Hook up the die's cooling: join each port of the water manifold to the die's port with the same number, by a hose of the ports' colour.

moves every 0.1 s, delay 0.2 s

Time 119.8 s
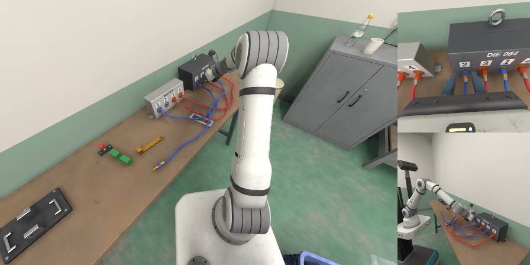C551 R507615441440567544559499581037e535532332

R482498444500485497500
R482499444500484497500
R481499444500484497500
R482500444500484498500
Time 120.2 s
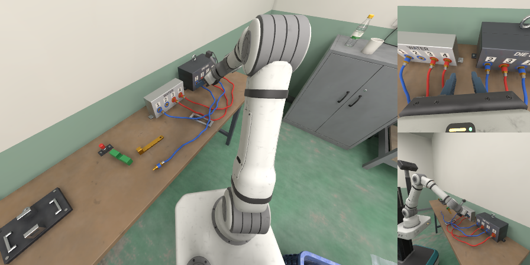C551 R499613417436570531540497591037e533523319

R482500444499483498500
R482501444500482498500
R482501444500482499500
R482502444500482499500
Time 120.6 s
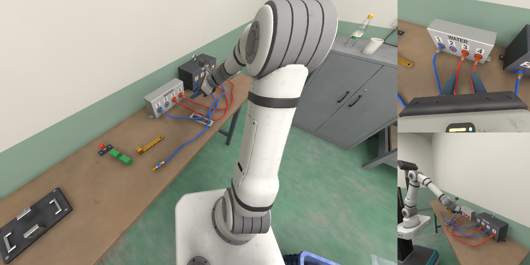C551 R492613397433572517521496598037e531518307

R483503444500482499500
R483504444500481500500
R484505444499481501500
R484507446499481501500
